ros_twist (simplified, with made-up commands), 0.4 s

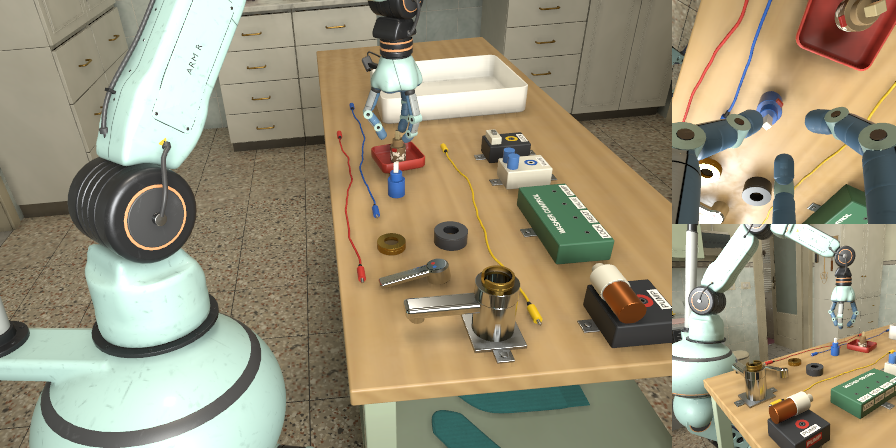R 417 -329 127, 0 0 -100, 15 -99 0, 40, tips 0 -28 147, 24 14 146, -24 14 146. Base. Camera -596 -329 562, 84 11 -54, 9 -99 -7

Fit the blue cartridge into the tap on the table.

twist: {linear: {x: -0.063, y: 0.000, z: -0.072}, angular: {x: 0.00, y: 0.00, z: -0.43}}
gripper: {position: 0.040}
thumb: {thumb_x: 0.000, thumb_y: 0.000, thumb_z: 0.000}
index: {index_x: 0.000, index_y: 0.000, index_z: 0.000}
middle: {middle_x: 0.000, middle_y: 0.000, middle_z: 0.000}
cmd_vel: {linear: {x: 0.000, y: 0.000}, angular: {z: 0.000}}
